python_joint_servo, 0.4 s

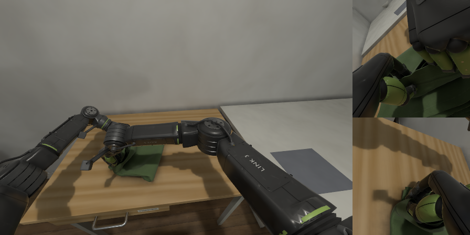R joints 83 -10 -94 74 -113 59 -146, 431 226 836, -6 -8 -99, 56 82 -10, 0, tips 17 47 121, 19 60 126, 5 54 124, -13 51 122, -27 53 109. L joints 67 34 -61 53 114 -87 -86, 550 193 830, -3 -20 -98, 15 97 -20, 0, tips 16 -46 121, 18 -61 126, 3 -56 125, -13 -51 122, -28 -54 109. Torso joints 344. Base. Head -6 38. Camera 109 -7 1326, 79 -9 -61, -11 -99 0
right.servo_j([1.454, -0.181, -1.633, 1.288, -1.964, 1.031, -2.540])
right.gripper.move(0.000)
right.move_thumb(0.017, 0.047, 0.121)
right.move_index(0.019, 0.060, 0.126)
right.move_middle(0.005, 0.054, 0.124)
right.move_ring(-0.013, 0.051, 0.122)
right.move_little(-0.027, 0.053, 0.109)
left.servo_j([1.173, 0.590, -1.056, 0.923, 1.983, -1.517, -1.498])
left.gripper.move(0.000)
left.move_thumb(0.016, -0.046, 0.121)
left.move_index(0.018, -0.061, 0.126)
left.move_middle(0.003, -0.056, 0.125)
left.move_ring(-0.013, -0.051, 0.122)
left.move_little(-0.028, -0.054, 0.109)
torso.move(0.344)
base.move(0.000, 0.000, 0.000)
head.move(-0.107, 0.655)

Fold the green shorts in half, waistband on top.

right.servo_j([1.442, -0.196, -1.632, 1.221, -1.947, 1.010, -2.596])
right.move_thumb(0.019, 0.066, 0.111)
right.move_index(0.020, 0.040, 0.118)
right.move_middle(0.005, 0.048, 0.121)
right.move_little(-0.027, 0.052, 0.109)
left.servo_j([1.198, 0.518, -1.062, 0.787, 1.972, -1.557, -1.580])
left.move_thumb(0.018, -0.067, 0.110)
left.move_index(0.019, -0.040, 0.118)
left.move_middle(0.004, -0.049, 0.121)
